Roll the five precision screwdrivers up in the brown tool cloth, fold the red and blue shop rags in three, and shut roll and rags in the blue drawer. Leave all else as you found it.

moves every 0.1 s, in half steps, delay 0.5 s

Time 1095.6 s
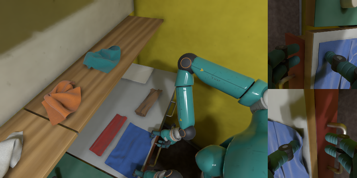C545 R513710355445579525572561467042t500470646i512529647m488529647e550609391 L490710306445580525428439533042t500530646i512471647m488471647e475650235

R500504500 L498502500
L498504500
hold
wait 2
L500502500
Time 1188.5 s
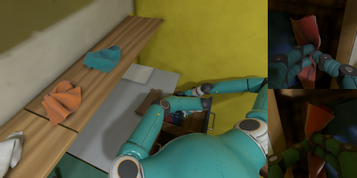C545 R560721434441575530568566467000t500490646i512507647m488507647e648640381 L545721405441575529433434533000t500507646i512495648m488494647e517647361

R507512497497500495500e495498503 L507512497497500495500
R509518495495500493500e495494505 L509518495495500493500
R513518496495500491500 L511518494496500489500
R513518494494500489500 L513518494494502489500
R513514496496500489500 L513514496494502489500
R513516494494500489500 L513516494494500489500
R513514494494500489500 L511514494496500489500
R509512495494500487500 L509514495496500489500
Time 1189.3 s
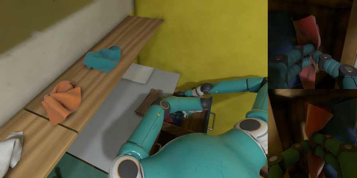C545 R561723434443578528569563465000t500490646i512507647m488507647e648639382 L546723404443577528431437534000t500507646i512495648m488494647e517648361

R509512495494500487500 L509512495494500487500
R509512495496500489500 L509512497494502487500
R511512496496502489500 L509512497494502489500
R509512497494502489500 L507512495494500489500
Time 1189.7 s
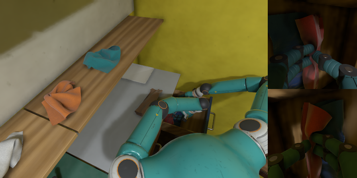C545 R564727432450583525574556463000t500490646i512507647m488507647e647639382 L549727403450583525426444537000t500507646i512495648m488494647e515650361

R506510499494500489500 L505510497494500489500
R504510499494498489500 L504510499494500489500
R505510497496500489500 L506510499496500489500
R505508497495500491500 L504508499495500491500
